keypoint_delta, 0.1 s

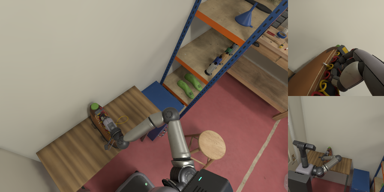R -101 902 353, -43 72 55, -45 -69 56, 0, tips 15 32 90, 16 46 91, 6 37 56, -9 35 50. Base. Camera 1043, 14 84 52, 99 -17 0

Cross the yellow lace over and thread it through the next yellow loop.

R500499500503504497499497502t500496500i499505500m499500505r500499505 B500500500
